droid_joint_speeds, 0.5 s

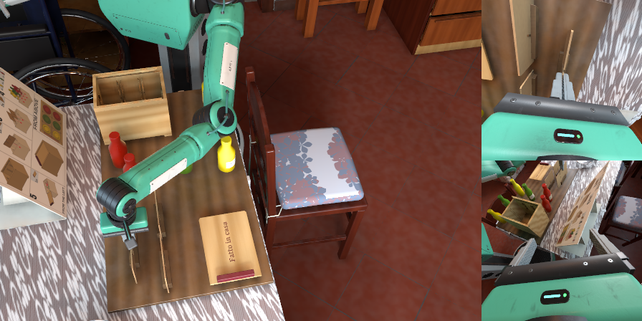R joints 25 64 20 125 -67 94 -13, 427 -343 377, 35 68 -64, 88 -48 -2, 110. L joints 69 17 -45 49 -131 102 50, 792 248 100, 1 -1 -100, 51 -86 1, 2. Torso joints 567. Base. Camera 1305 710 1281, -58 -19 -79, -33 94 2

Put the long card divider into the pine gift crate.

[0.01, 0.00, 0.00, 0.00, 0.00, 0.00, 0.00, 0.00, 0.11, 0.25, -0.19, 0.66, 0.38, 0.20, 0.09, 1.00, -0.002, 0.000, 0.000, 0.002]
